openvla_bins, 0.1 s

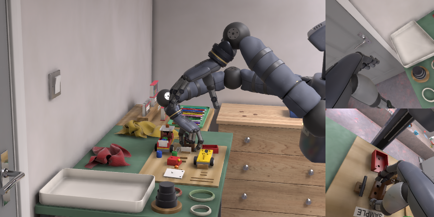R 110 155 2196, -2 97 24, 93 10 -35, 39, tips 15 20 124, 23 74 125, 6 74 125, -10 40 62, -21 40 56. L 90 -11 1513, -2 97 24, 100 3 -5, 96, tips 15 12 123, 21 -106 124, 4 -106 125, -13 -107 122, -28 -104 102. Camera 1550, 2 -97 -24

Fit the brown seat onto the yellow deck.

128 122 125 128 128 128 64 128 128 128 128 128 128 128 128 128 128 128 127 128 128 128 128 128 128 128 128 128 255 128 128 128 128 128 128 128 128 128 128 128 128 128 128 128
